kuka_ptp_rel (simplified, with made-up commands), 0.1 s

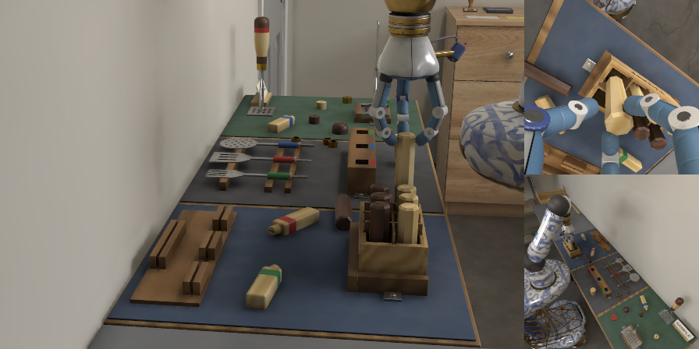R joints 8 33 64 118 -36 53 -19, 341 267 182, -2 0 -100, -8 100 0, 30, tips 0 -23 145, 21 10 146, -21 10 146. Torso joints 575. Base. Camera 411 1467 512, 11 -94 -32, -99 -12 0

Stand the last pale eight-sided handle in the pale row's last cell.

PTP_REL {A1 -1.48, A2 1.20, A3 -2.00, A4 0.62, A5 -1.70, A6 -1.76, A7 1.20}
GRIP(15.7)
